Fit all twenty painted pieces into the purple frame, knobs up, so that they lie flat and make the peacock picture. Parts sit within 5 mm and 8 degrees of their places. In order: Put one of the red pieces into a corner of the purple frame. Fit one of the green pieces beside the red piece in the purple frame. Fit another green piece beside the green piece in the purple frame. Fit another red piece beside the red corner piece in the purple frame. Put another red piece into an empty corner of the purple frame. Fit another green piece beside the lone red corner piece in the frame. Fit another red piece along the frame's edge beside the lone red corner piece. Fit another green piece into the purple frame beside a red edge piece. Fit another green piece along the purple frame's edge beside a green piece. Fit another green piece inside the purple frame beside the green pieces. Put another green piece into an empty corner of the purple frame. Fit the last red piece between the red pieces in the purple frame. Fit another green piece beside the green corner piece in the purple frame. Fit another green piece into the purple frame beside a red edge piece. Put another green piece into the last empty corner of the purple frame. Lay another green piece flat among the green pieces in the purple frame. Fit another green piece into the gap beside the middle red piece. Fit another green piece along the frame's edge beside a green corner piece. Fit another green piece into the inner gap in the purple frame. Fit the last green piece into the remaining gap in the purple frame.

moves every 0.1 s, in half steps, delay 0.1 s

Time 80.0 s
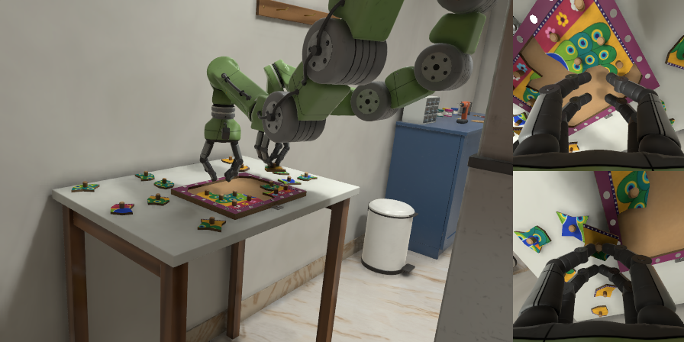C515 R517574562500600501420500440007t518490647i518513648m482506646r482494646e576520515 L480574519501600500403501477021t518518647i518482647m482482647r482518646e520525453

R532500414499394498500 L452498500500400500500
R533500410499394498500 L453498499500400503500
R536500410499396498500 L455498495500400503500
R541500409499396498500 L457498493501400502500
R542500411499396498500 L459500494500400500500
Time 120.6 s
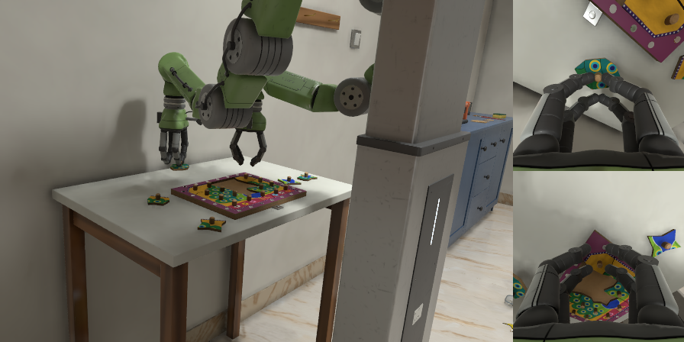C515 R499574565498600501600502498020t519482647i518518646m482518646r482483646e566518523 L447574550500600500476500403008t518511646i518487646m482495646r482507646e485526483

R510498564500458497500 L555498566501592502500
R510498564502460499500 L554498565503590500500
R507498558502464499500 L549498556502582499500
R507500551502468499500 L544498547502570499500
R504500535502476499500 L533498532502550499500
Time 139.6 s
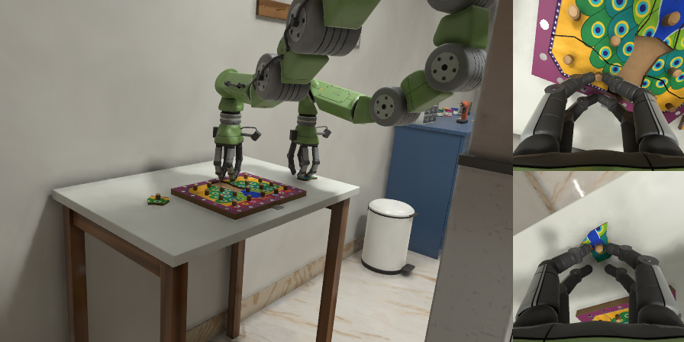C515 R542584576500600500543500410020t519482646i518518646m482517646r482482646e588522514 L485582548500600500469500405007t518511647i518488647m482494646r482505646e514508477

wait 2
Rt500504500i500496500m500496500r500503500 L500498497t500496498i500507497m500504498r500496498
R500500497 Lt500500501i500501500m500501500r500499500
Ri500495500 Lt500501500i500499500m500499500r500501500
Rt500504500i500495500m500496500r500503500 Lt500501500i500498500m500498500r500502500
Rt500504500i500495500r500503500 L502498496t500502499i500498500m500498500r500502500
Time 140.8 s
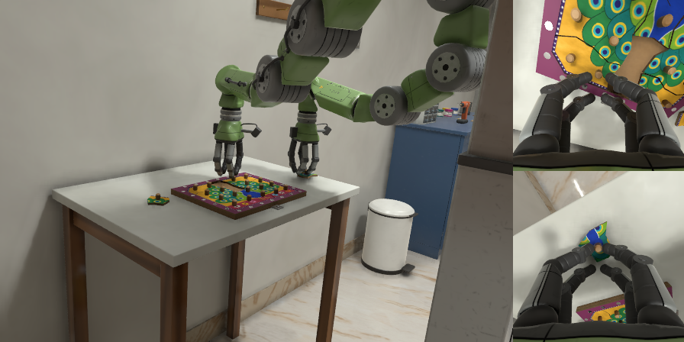C515 R542580575500600500543500410011t519487647i518514647m482509647r482488647e588521513 L485578548500600500470500405020t518518647i518482647m482486646r482514646e515509477

R452468462500540500500r500505500 L465480462500520500500
R430482446500560500500r500505500 L447488445500530500500i500500499
R411492432500576500500t500503499i500496499m500496498r500504498 L431494432500538500500
R403496426500586500500t500507498i500491497m500491496r500508496 L423498425500544500500
R401498423498592501500t500508497i500489496m500489494r500510495 L421500419500546500500
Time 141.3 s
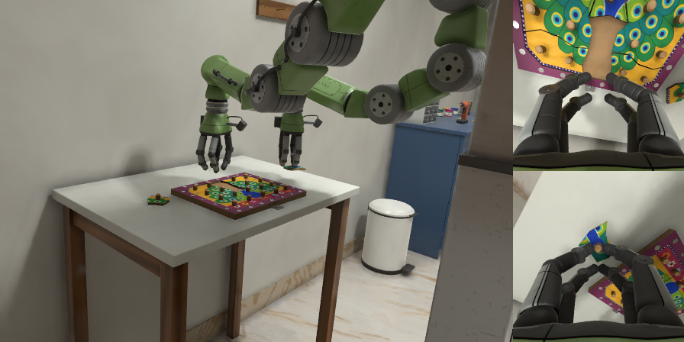C515 R527574565500600500501500400011t519486646i518513647m482506647r482493647e583521511 L474573537500600500450500414021t518518647i518482646m482482646r482518646e511514469

R403498421498594501500 L423498418498546501500
R406498419498594501500i500490496 L424498420498546501500
R408498419500592503500 L425500421498544501500
R419506426500582503500 L432510426498540501500
R432514436498570501500 L443518438500536500500
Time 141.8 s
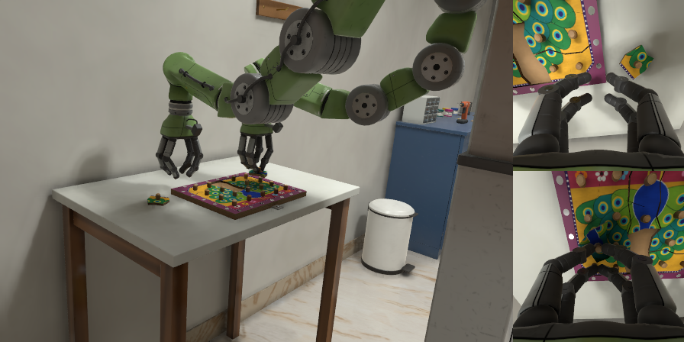C515 R501574544501600500426501433008t519488646i518512646m482505646r482493646e569521508 L453574516500600500419500441021t518518647i518482646m482482646r482518646e504518458

R453524453498552501500 L460522455500526500500
R473528473500532503500 L476522473498516501500
R490520487500516503500 L490512487
hold
hold
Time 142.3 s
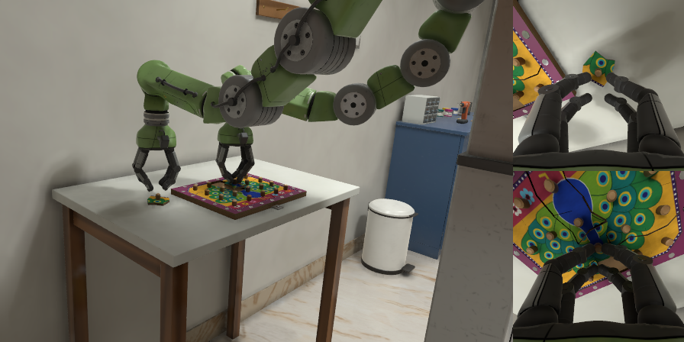C515 R489579533500600500405500468008t519488646i518512646m482505646r482493646e562521506 L442579506500600500409500459021t518518647i518482646m482482646r482518646e500519453

hold
hold
hold
R503500500 L503498500
R504500502 L504498502
hold
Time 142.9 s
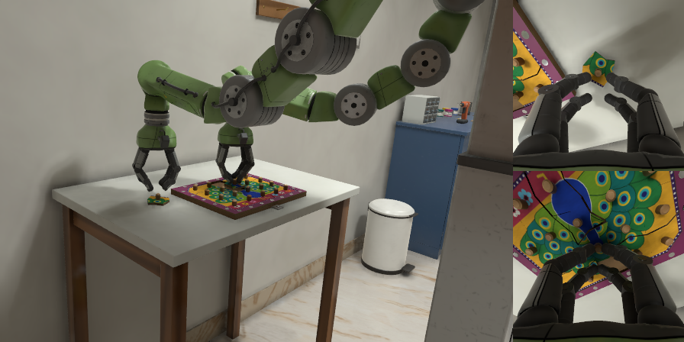C515 R489579533500600500405500468008t519488646i518512646m482505646r482493646e562522506 L443579506500600500409500459021t518518647i518482646m482482646r482518646e500519453

hold
hold
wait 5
R502500499500496500500 L502508499
R500504500500494500500 L502518499
R500506500 L502520499
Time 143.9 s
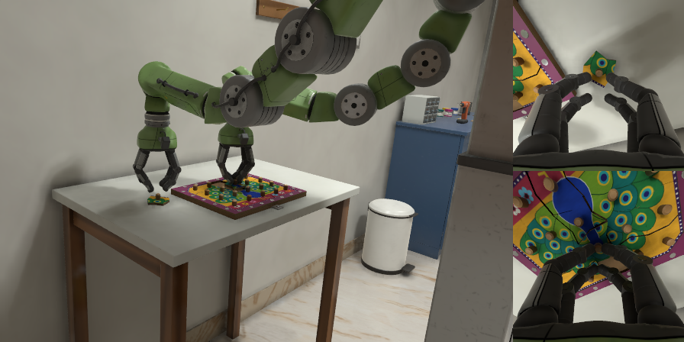C515 R490580533500600500406500467008t519488646i518512646m482505646r482493646e562522506 L443580506500600500409500459021t518518647i518482646m482482646r482518646e500519453

R502508499500498500500 L502516499
R503508498 L503510498
R506506498 L503504498
hold
R503500500
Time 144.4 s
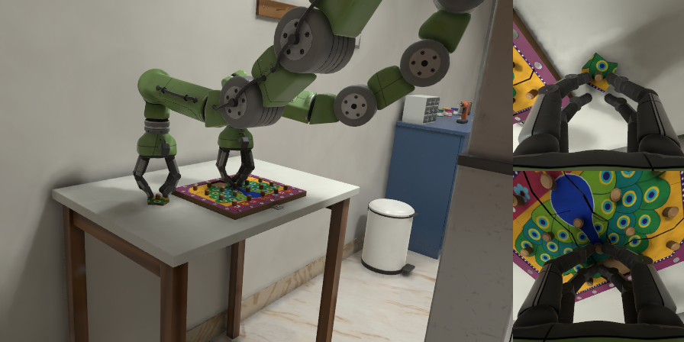C515 R490582533500600500406500465008t519488646i518512646m482505646r482493646e562522506 L443584506500600500409500459021t518518647i518482646m482482646r482518646e500519453

R502500499
hold
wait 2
R503498500t500503499i500495498m500495498r500505498 Lt500494499i500504500m500504500r500495500
R503496500t500499500i500499500m500499500r500501500
Ri500501500m500501500r500499500 L500500500
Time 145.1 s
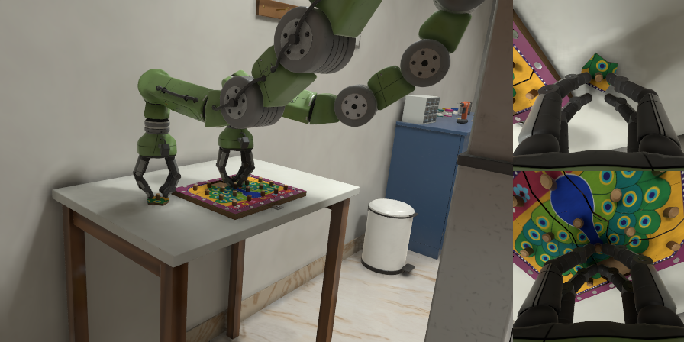C515 R490582533500600500406500465008t519488646i518512646m482505646r482493646e562522506 L443584506500600500409500459020t518517647i518482646m482483646r482517646e500519453

R502498499t500498500i500502500m500502500r500498500 Lt500496500i500504500m500504500r500495500
Rt500498500i500503500r500498500 Lt500496500i500504500m500504500r500495500
R502496499t500497500i500503500m500503500r500497500 L504494499i500504500m500504500r500495500
R502480499t500495500i500505500m500510500r500491500 L504480499t500501500i500499500m500504500r500495500
R504464502t500497500i500503500m500510500 L503464500m500504500r500495500
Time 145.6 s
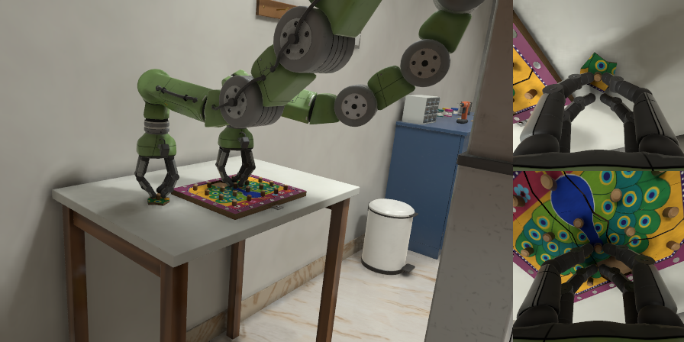C515 R490582533500600500406500465014t519485646i518515646m482507647r482490647e562522506 L443584506500600500409500459009t518511647i518486647m482489646r482510647e500519453

R509456511t500499500 L507456505500496500500m500504500r500495500
R515458526 L517456515500488500500m500504500r500497500
R526468556m500502500 L531468526500476500500t500498499i500503499m500502499r500498499
R539484582 L542482541500466500500t500494498i500508497m500507497r500493496
R549494601500502500500 L554492552499458498500t500495500i500505500m500504500r500498499
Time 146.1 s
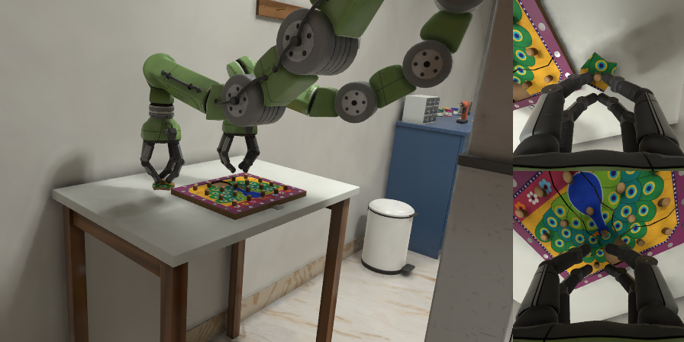C515 R493572539500600500406500465019t519482646i518518647m482517647r482482647e563520508 L446574509499600500413500451011t518512647i518485647m482492647r482506647e501518455

R555498612 L560496557499452498500t500499500i500502500m500503499r500496499
R557498618 L564498559500450500500t500496498i500507497m500508496r500492496
R558498619502502499500 L564498559500448500500t500495497i500510495m500510495r500488495
R557498618 L565498556502448499500t500494497
R555496615502502499500 L563500555502450499500t500493497i500509497m500511496r500488495
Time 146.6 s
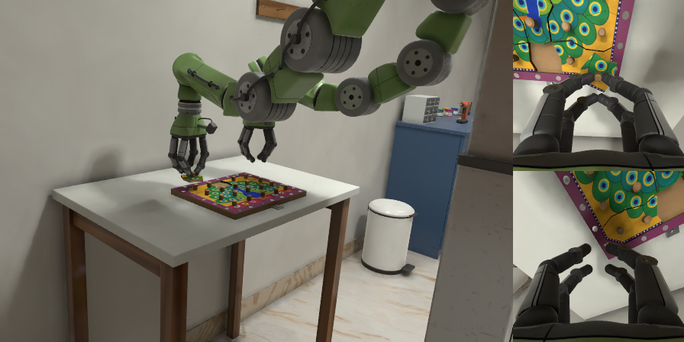C515 R507572569500600499406500467019t519482646i518518647m482518647r482482647e567518521 L461574524500600499442499419008t518511646i518487646m482493646r482505646e507517462

R552498604 L560506550500454500500
R545498589 L552514543500460500500
R531498562503502500500 L536522530503472500500
R518496536 L522526515503482500500
R508496514 L510518503
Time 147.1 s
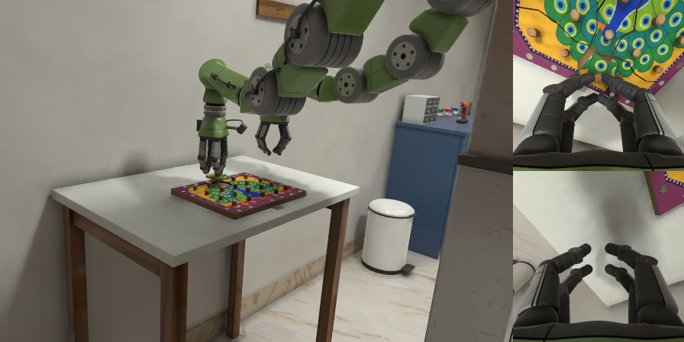C515 R519572595500600499405500468019t519482646i518518647m482518647r482482647e568511535 L475577537500600500476499403008t518511646i518487646m482493647r482505647e512515469

hold
hold
L500498497
hold
hold
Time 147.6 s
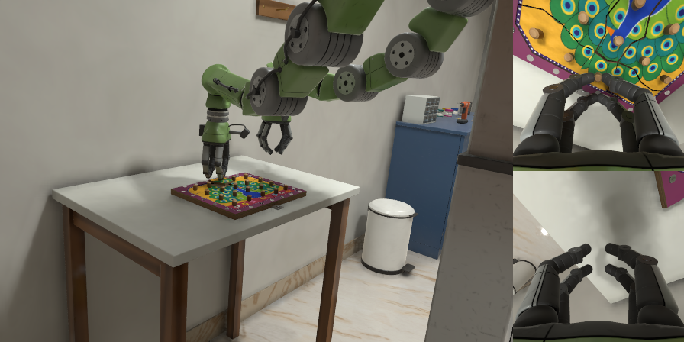C515 R520572597500600500405500468019t519482646i518518647m482518647r482482647e568511537 L476579538500600500480500402008t518511646i518487646m482493647r482505647e512515469

hold
R501498494 L499498496
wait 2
R500496497
hold
L500500497
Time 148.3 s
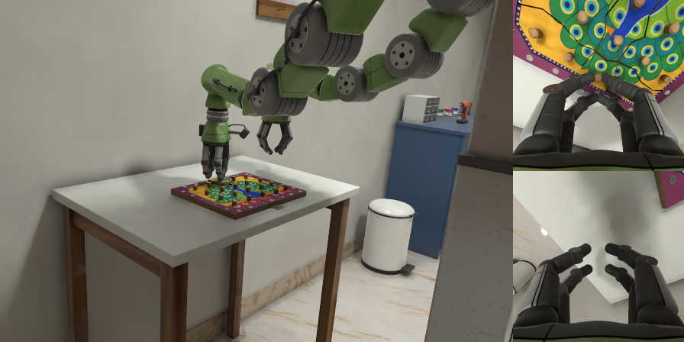C515 R520572597500600500405500468019t519482646i518518647m482518647r482482647e568511536 L476579538500600500480500402008t518511646i518487646m482493647r482505647e512515469

L499502496500504500500
L501506494
L502508496500502500500
L502510496
L500506497
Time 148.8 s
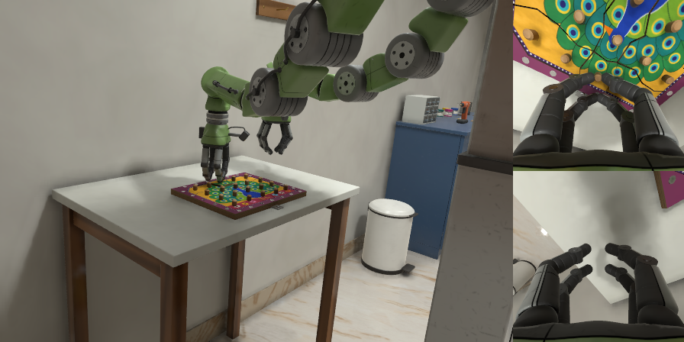C515 R520572597500600500405500468019t519482646i518518647m482518647r482482647e568511536 L476581538500600500478500402008t518511646i518487646m482493647r482505647e512515469

L500504497
hold
L500500497
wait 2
L500498497t500497499i500505499m500506498r500494498
Lt500501500i500501500m500501500r500499500
L500496497i500499500m500499500r500501500
Lt500502500i500498500m500498500r500501500
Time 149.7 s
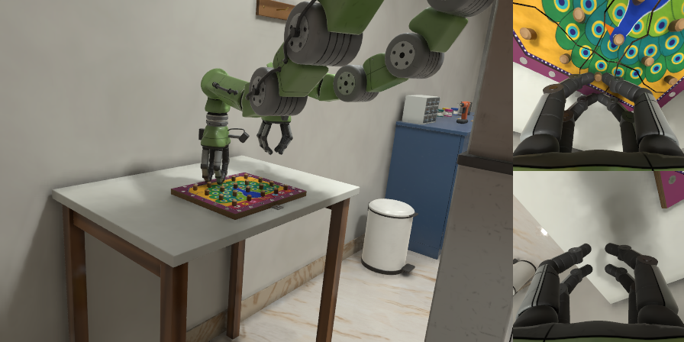C515 R520572597500600500405500468019t519482646i518518647m482518647r482482647e568511536 L476582538500600500478500402009t518512646i518487647m482493647r482506647e512515469

Li500497499m500498499r500502499
L502496496t500503500i500497500m500497500r500503500
L502482496t500506500i500494500m500491500r500510500
L499464496t500504500i500496500m500491500r500511500
L491454489i500499500
